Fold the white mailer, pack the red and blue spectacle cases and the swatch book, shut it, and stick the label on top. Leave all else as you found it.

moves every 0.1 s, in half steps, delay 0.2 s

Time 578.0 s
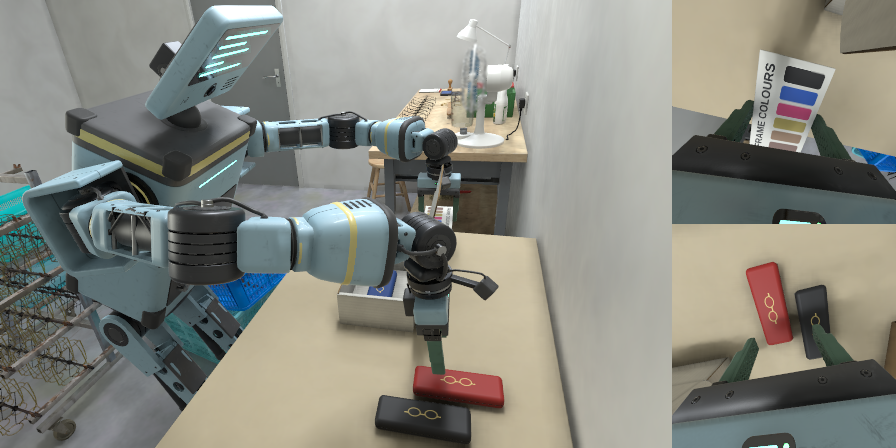C526 R536624385513599497476500403077e455555368 L561626518501600500404501527079e499569566

L407486546e455496594
L405502522e463502570
L410504487e477502539
L430502442e503502495
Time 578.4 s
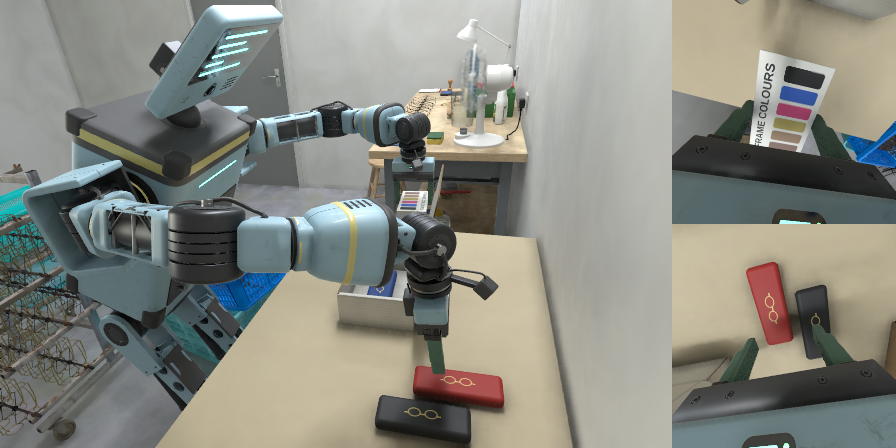C526 R535624385513599496476500403077e455555368 L542620526501600500404501526079e491567584

L454502409e526502456
L467502392e538502432
L471500392500498500500e536500424
L471500392e534500420
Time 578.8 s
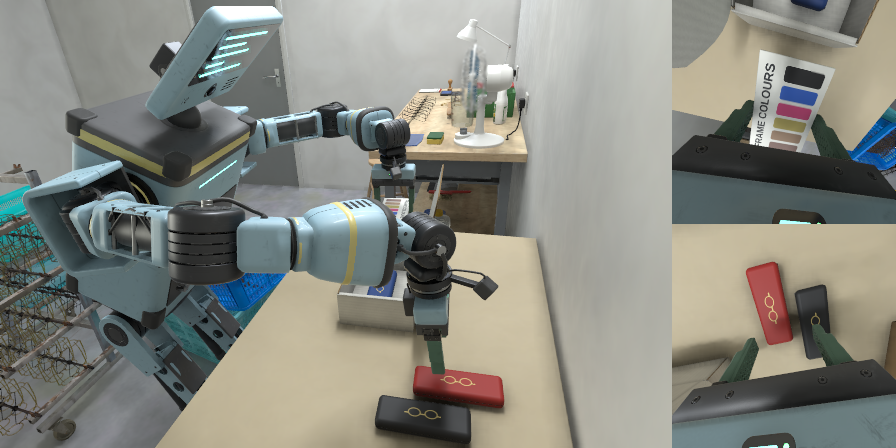C526 R535624385513599496475500403077e455555368 L531620509500600500404500527079e495568577

L471500393e529500417
L471500393e526500412
L473498393
L472504395500500500500
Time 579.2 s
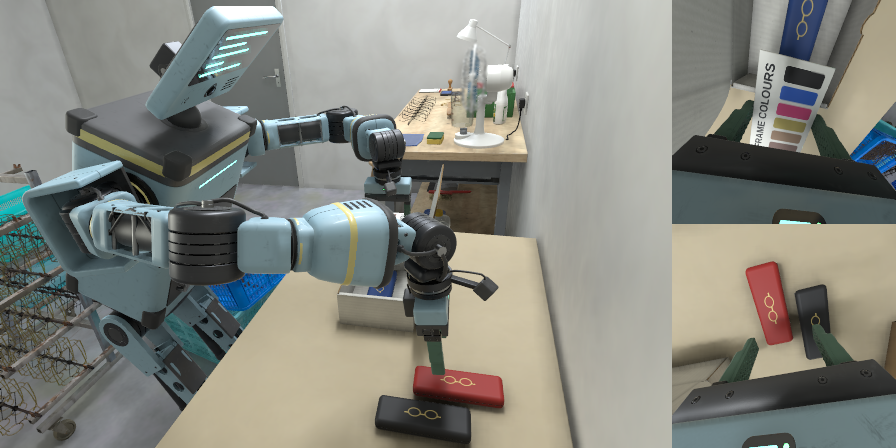C526 R536624385513599496476500403077e455555368 L525620486500600500403500526079e501567559

L472508397
L478538419
L485572446e498532449
L495596474e497542472
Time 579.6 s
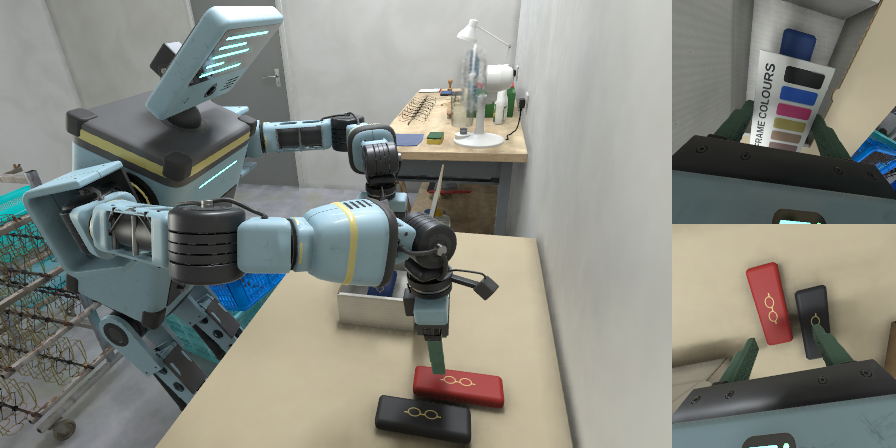C526 R535624385513599496476500403077e455555368 L519624465500600500403500526079e503570540

L498600492
L500576500
L500544500
L500518502
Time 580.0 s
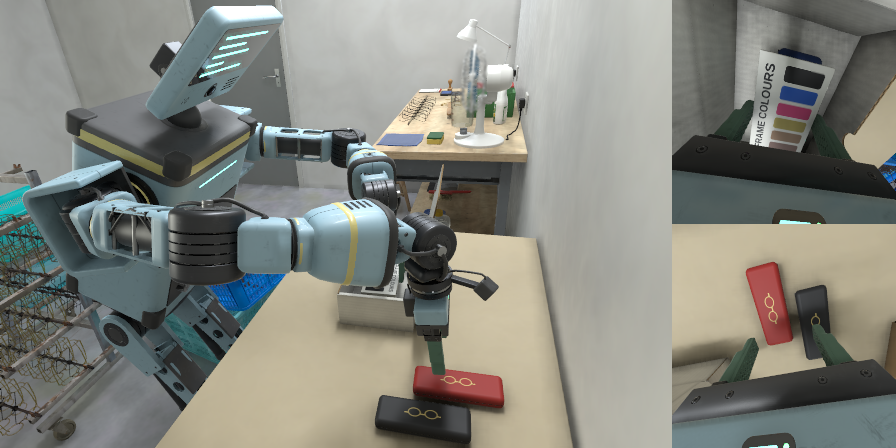C526 R536624385513599496476500403077e455555368 L518643461500600500403500525079e502579536

L500506502
hold
hold
L500500500
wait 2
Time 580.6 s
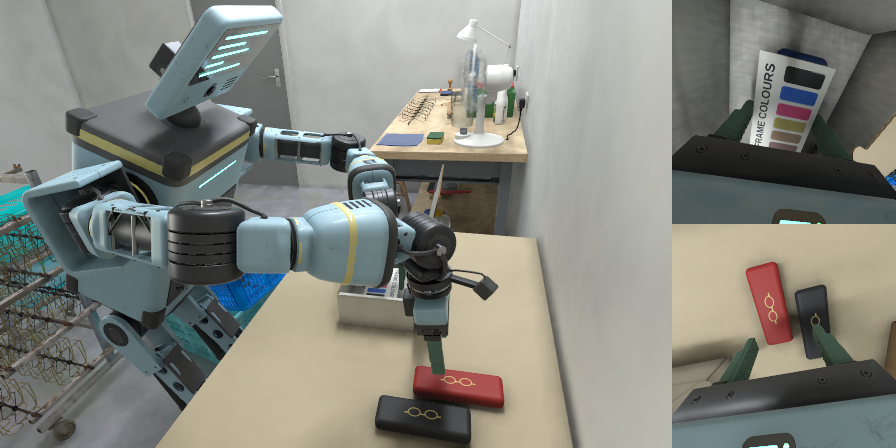C526 R535624385513599496476500403077e455555368 L518645461500600500403500526079e502580536

hold
L500500500500500500513
hold
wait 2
L500486500
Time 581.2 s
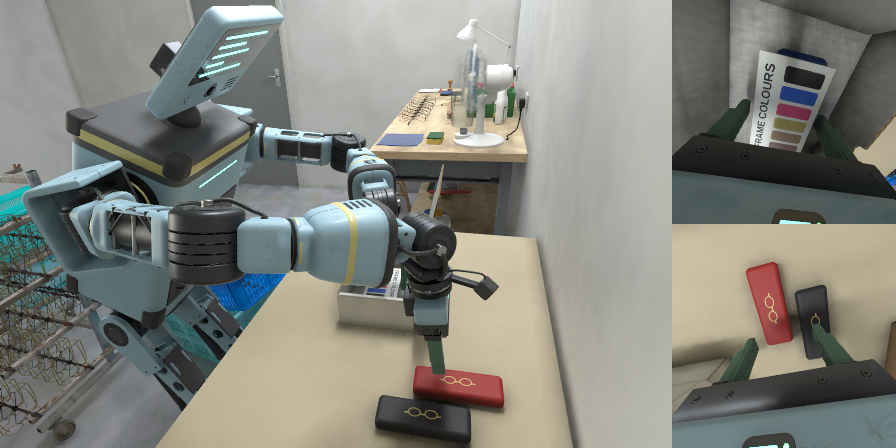C526 R535624385513599496476500403077e455555368 L518645461500600500403500526092e502580536

L500448502
L500414502
L498400500
L498416500
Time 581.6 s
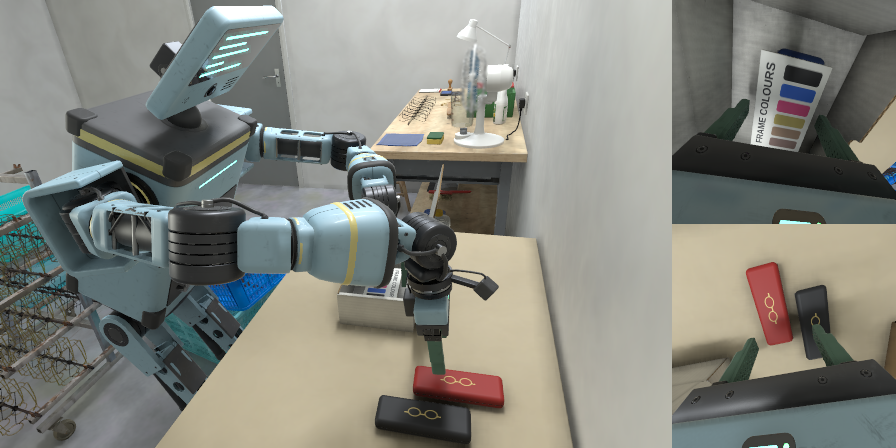C526 R535624385513599496476500403077e455555368 L518638461500600500403500526092e503576537

L500456502
L500488502
Le500492500
hold
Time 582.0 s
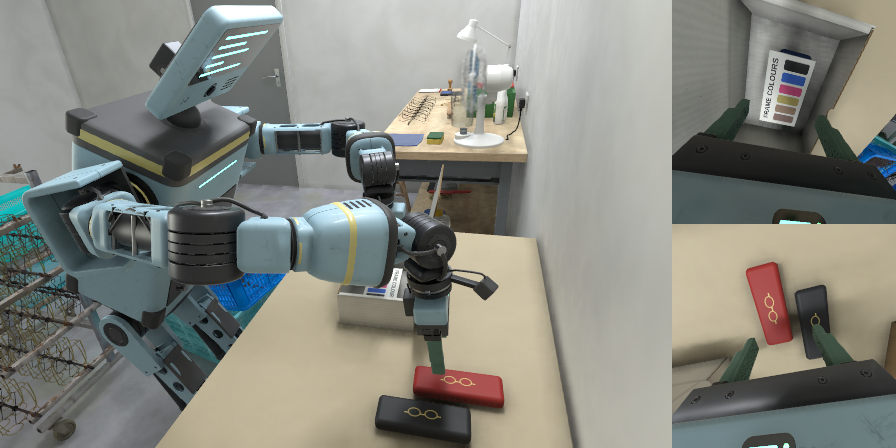C526 R535624385513599496476500403077e455555368 L518624462500600500403500525092e503570537

hold
R514542518500498500494 L507478537497498505500
R524578532500496498500 L516456574494498511489
R522584528 L522448592492500514500
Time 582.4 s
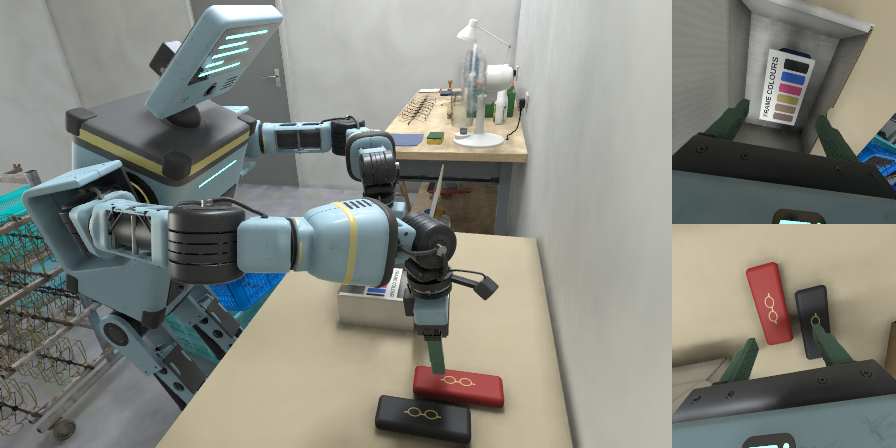C526 R536624385513599497476500403077e456557370 L518623462500600500403500526092e503569541

R514564510 L520448592490500514486
R506544497 L519446590492498512500
R502526498 L519448588492498512489e483482572
R502518500 L519450588492500514500e480480567
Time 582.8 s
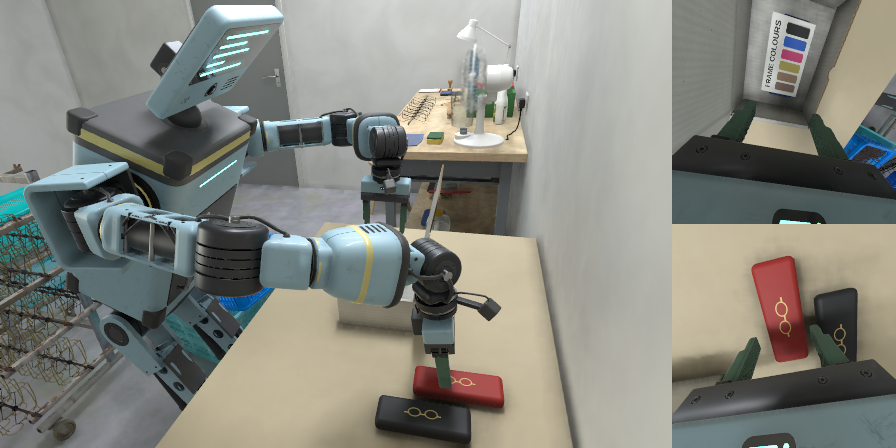C526 R540641389513599496477500403071e460567374 L522612482490599493403492525072e501567559

R502518500 L521450590492500514490e479484561
R502520500 L521448590492498514500e478486555
R502520500 L518452582494500513500e478488547
R502510500 L512470551495500507500
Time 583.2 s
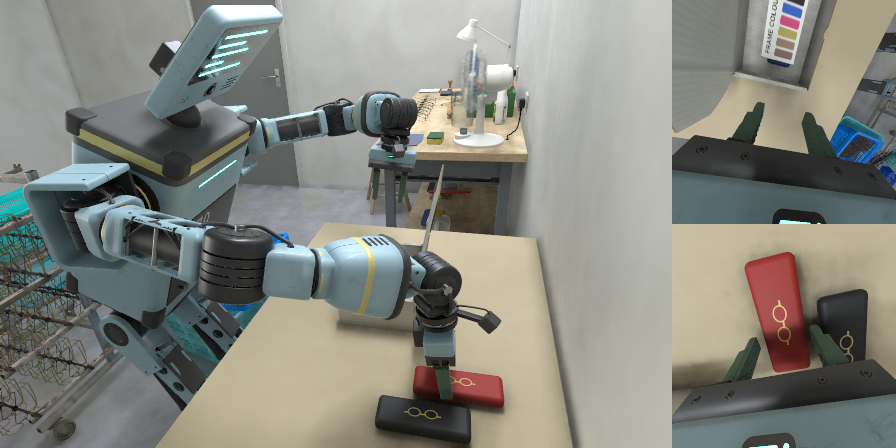C526 R540645389514599497477500403071e460569375 L527601501481597487404485525050e496563573

L503492518
hold
R500500500500500500484
R500500500
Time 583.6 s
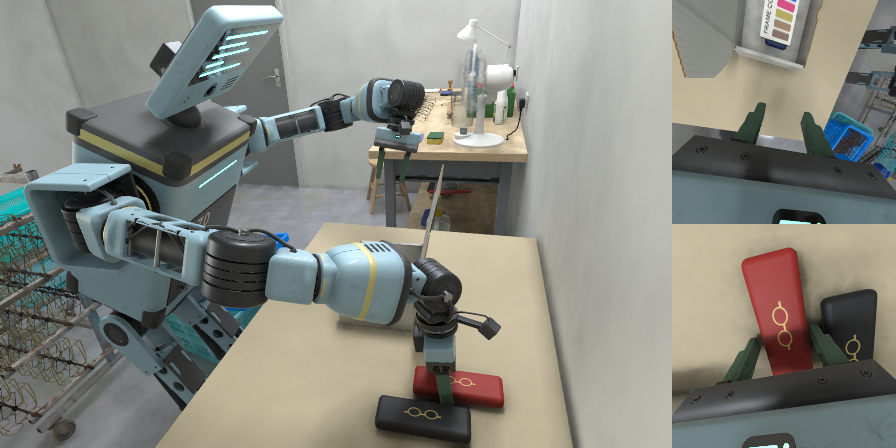C526 R540647389514599497477500403071e461570376 L529595511477596484405482525050e495562577

hold
hold
hold
R500500500500500500493
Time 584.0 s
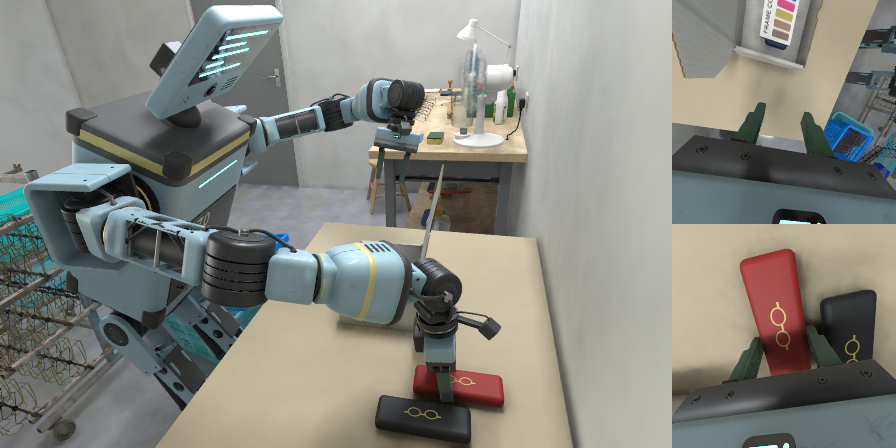C526 R540647389514599497477500403060e461570376 L529595510477596484405481525050e495562577

hold
R500500500500500500504
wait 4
R494456501e494466489
R488410502e485438476
R480390500e476430468
R467402496e467438464
R455414498502492500500e459442457
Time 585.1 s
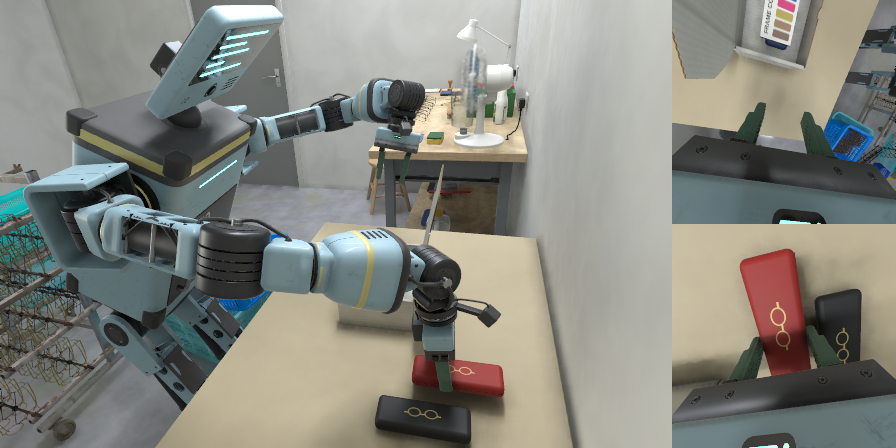C526 R539635389514599496477500403060e458560371 L529595510477596484405481525050e495562577

R442440507502484502500
R433466513500474502500
R430484518500466502500
R427492522500464500500
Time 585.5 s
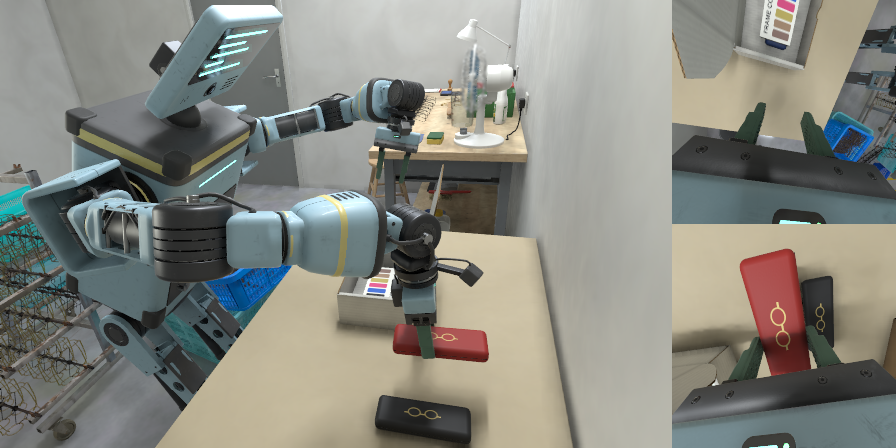C526 R528619390514599498485500401060e448550362 L529595510477596484405481525050e495562577

R428496526500464500500e456488464
R437496531500462502500
R446498537500462502500
R460498544500464502500
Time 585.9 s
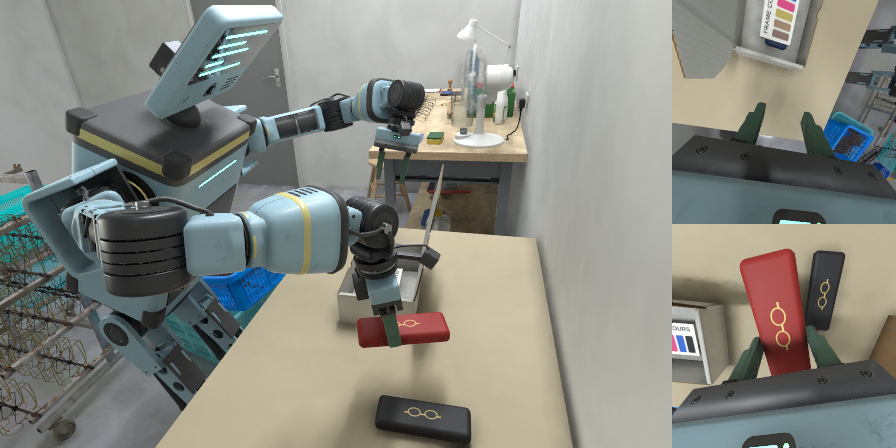C526 R512617395515599501513500401060e439548354 L529595510477596484405481525050e495562577

R473498550500464500500
R487498560502464500500
R496500566502464500500e529496523
R508498572500464500500e540494537
